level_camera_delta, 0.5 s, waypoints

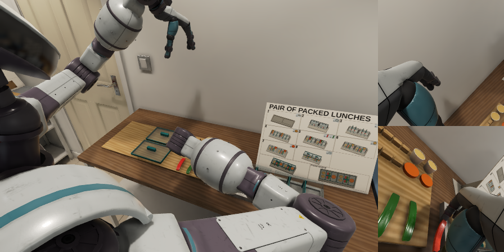R 68 675 619, 23 95 -22, 73 -2 68, 50, tips 21 9 153, 21 105 154, 9 55 86. L -50 228 889, 0 100 0, -66 0 -75, 119, tips 22 14 152, 30 -130 154, 6 -130 154. Base. Camera 716, -3 57 82, 100 6 0

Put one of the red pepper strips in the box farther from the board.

R498483502501500501485t499505500i500496500m500500500 L500500500 B500500500
